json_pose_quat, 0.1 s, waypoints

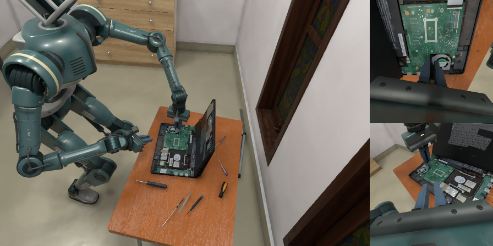R 398 -60 133, 51 72 -48, 82 -58 0, 14. L 506 116 67, 1 1 -100, -99 14 -1, 9. Base. Camera 685 -828 1069, -11 70 -71, 98 20 5
{"right": {"position": [0.398, -0.060, 0.133], "rotation": [0.237, -0.763, -0.395, -0.454], "gripper": 0.014}, "left": {"position": [0.506, 0.116, 0.067], "rotation": [0.005, -0.654, 0.756, -0.001], "gripper": 0.009}, "base": [0.000, 0.000, 0.000]}

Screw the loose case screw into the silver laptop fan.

{"right": {"rotation": [0.238, -0.762, -0.395, -0.455]}, "left": {"position": [0.506, 0.116, 0.066], "rotation": [0.001, -0.369, 0.930, 0.001], "gripper": 0.000}}
